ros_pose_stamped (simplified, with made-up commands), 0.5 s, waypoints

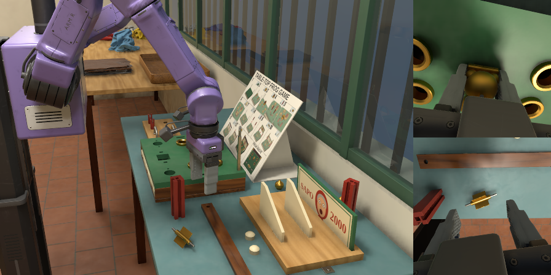R 399 -370 172, 0 0 -100, 20 -98 0, 69. L 489 9 82, 0 0 -100, 2 -100 0, 44. Base. Camera 192 -1231 653, 22 90 -38, 97 -24 0
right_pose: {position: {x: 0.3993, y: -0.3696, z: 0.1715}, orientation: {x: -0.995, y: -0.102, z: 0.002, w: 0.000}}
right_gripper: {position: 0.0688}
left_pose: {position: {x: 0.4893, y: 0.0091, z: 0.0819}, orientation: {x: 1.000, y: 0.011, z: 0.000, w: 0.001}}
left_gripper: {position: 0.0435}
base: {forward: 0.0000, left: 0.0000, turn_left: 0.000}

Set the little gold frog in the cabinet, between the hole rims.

right_pose: {position: {x: 0.3989, y: -0.3695, z: 0.1717}, orientation: {x: -0.995, y: -0.102, z: 0.002, w: 0.000}}
left_pose: {position: {x: 0.4885, y: 0.0090, z: 0.0805}, orientation: {x: 1.000, y: 0.011, z: -0.001, w: 0.000}}
left_gripper: {position: 0.0585}
base: {forward: -0.0002, left: 0.0000, turn_left: 0.000}
